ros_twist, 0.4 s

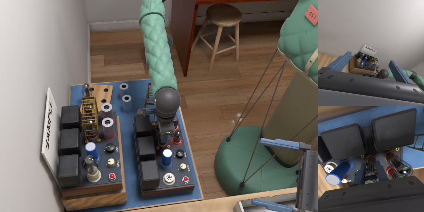R 736 -18 106, 1 0 -100, -29 -96 0, 29. L 735 369 518, 74 -66 -12, -58 -71 40, 110. Base. Camera 1064 509 1061, -31 -54 -78, -89 45 4

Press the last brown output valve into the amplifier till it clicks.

right_twist: {linear: {x: 0.002, y: 0.001, z: 0.000}, angular: {x: 0.00, y: 0.00, z: 0.00}}
right_gripper: {position: 0.043}
left_twist: {linear: {x: -0.002, y: -0.001, z: 0.001}, angular: {x: 0.00, y: 0.00, z: 0.00}}
left_gripper: {position: 0.110}
cmd_vel: {linear: {x: 0.000, y: 0.000}, angular: {z: 0.000}}
